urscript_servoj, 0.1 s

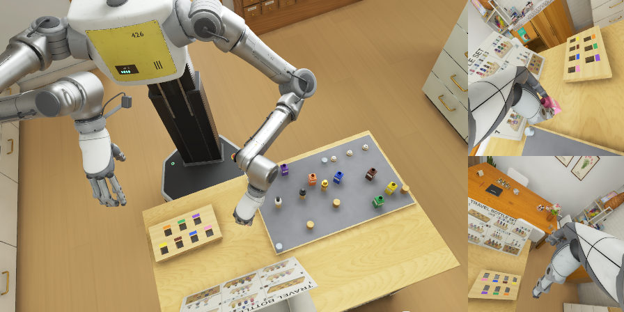R joints 99 42 -65 104 -109 94 -99, 562 11 548, 0 0 -100, 100 0 0, 104, tips 9 -10 133, 25 112 135, 7 113 135, -11 113 131. L joints 9 48 -33 112 44 -53 0, 537 281 114, 0 1 -100, -76 65 0, 11, tips 15 -31 134, 16 -68 135, 7 -48 68, -11 -47 60. Torso joints 875. Base. Camera 951 365 1253, -51 -9 -86, 5 99 -13
servoj([1.7335, 0.7292, -1.1324, 1.8134, -1.9020, 1.6406, -1.7232]) # right
rq_move(0) # right
set_thumb([0.009, -0.010, 0.133]) # right
set_index([0.025, 0.112, 0.135]) # right
set_middle([0.007, 0.113, 0.135]) # right
set_ring([-0.011, 0.113, 0.131]) # right
servoj([0.1593, 0.8362, -0.5685, 1.9601, 0.7614, -0.9297, 0.0066]) # left
rq_move(229) # left
set_thumb([0.015, -0.031, 0.134]) # left
set_index([0.016, -0.068, 0.135]) # left
set_middle([0.007, -0.048, 0.068]) # left
set_ring([-0.011, -0.047, 0.060]) # left
set_torso([0.875])
set_base([0.000, 0.000, 0.0000])

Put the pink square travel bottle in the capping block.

servoj([0.2615, 0.8184, -0.6565, 1.9398, 0.8638, -0.9434, -0.1133]) # left
rq_move(255) # left
set_thumb([0.015, -0.045, 0.130]) # left
set_index([0.018, -0.055, 0.131]) # left
set_base([0.000, 0.000, -0.0003])
